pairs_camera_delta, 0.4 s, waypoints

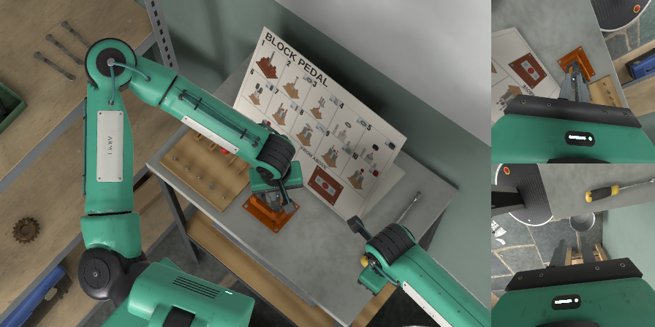R 276 237 1683, 5 40 91, 65 -71 27, 29. L 72 70 1850, 7 40 91, -99 15 1, 9. Base. Camera 1857, -7 -40 -91

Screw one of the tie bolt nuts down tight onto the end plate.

R: position x=+0 y=+0 z=+0 | L: position x=-1 y=-1 z=+0 rotation rx=+3.8 ry=+19.6 rz=+44.6 grip=-9 | base forward=+0 left=+0 turn_left=+0.0
